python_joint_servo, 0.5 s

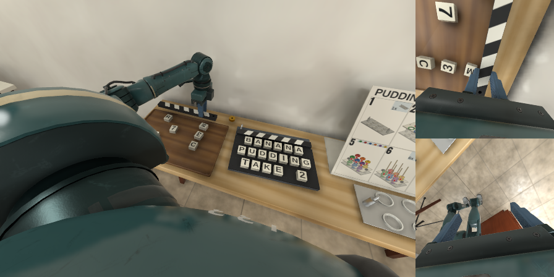R joints 89 78 -66 132 -75 106 -124, 307 -300 246, 0 1 -100, 0 -100 -1, 110. L joints 43 60 -36 79 66 -97 121, 473 473 66, 0 1 -100, 92 40 0, 25. Torso joints 432. Base. Head 45 47. Camera 85 56 509, 48 48 -73, 70 -71 0
right.servo_j([1.551, 1.365, -1.160, 2.307, -1.301, 1.854, -2.159])
right.gripper.move(0.110)
left.servo_j([0.750, 1.047, -0.623, 1.387, 1.153, -1.688, 2.106])
left.gripper.move(0.025)
torso.move(0.432)
base.move(0.000, 0.000, 0.000)
head.move(0.782, 0.826)

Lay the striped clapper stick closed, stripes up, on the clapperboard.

right.servo_j([1.550, 1.365, -1.160, 2.308, -1.301, 1.853, -2.160])
left.servo_j([0.681, 1.109, -0.616, 1.771, 1.238, -1.772, 2.075])
left.gripper.move(0.015)
